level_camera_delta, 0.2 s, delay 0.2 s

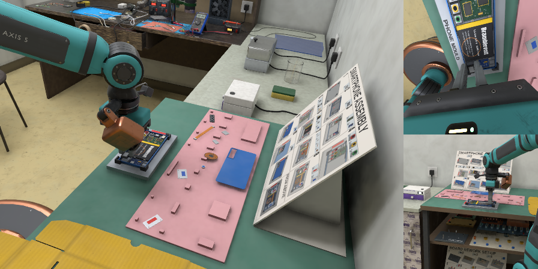R -148 479 628, 0 100 -1, 96 0 -27, 17. Camera 523, 5 55 83, 100 -9 0

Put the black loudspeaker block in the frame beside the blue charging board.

R499501501501502501498
